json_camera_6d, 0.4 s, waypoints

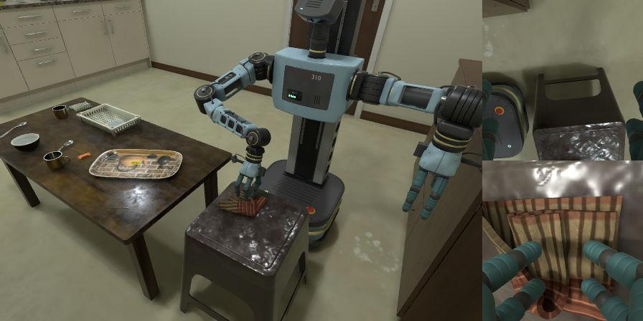R 18 124 1033, -19 92 33, 52 -19 83, 33, tips 18 -24 131, 19 25 131, -19 25 131, -19 -24 131. L 422 79 644, -1 82 57, -61 44 -65, 112, tips 19 66 131, 19 -66 131, -19 -66 131, -19 66 131. Camera 705, 1 -82 -57
{"right": {"position": [0.018, 0.124, 1.033], "rotation": [-0.831, -0.332, 0.446, 0.522, -0.190, 0.831], "gripper": 0.033, "thumb": [0.018, -0.024, 0.131], "index": [0.019, 0.025, 0.131], "middle": [-0.019, 0.025, 0.131], "ring": [-0.019, -0.024, 0.131]}, "left": {"position": [0.422, 0.079, 0.644], "rotation": [0.789, 0.360, -0.497, -0.614, 0.444, -0.653], "gripper": 0.112, "thumb": [0.019, 0.066, 0.131], "index": [0.019, -0.066, 0.131], "middle": [-0.019, -0.066, 0.131], "ring": [-0.019, 0.066, 0.131]}}

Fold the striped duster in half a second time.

{"right": {"position": [0.000, 0.129, 1.004], "rotation": [-0.831, -0.333, 0.446, 0.528, -0.216, 0.822], "gripper": 0.033, "thumb": [0.018, -0.025, 0.131], "index": [0.019, 0.025, 0.131], "middle": [-0.019, 0.025, 0.131], "ring": [-0.019, -0.025, 0.131]}, "left": {"position": [0.422, 0.078, 0.644], "rotation": [0.789, 0.359, -0.498, -0.614, 0.444, -0.653], "gripper": 0.112, "thumb": [0.019, 0.066, 0.131], "index": [0.019, -0.066, 0.131], "middle": [-0.019, -0.066, 0.131], "ring": [-0.019, 0.066, 0.131]}}
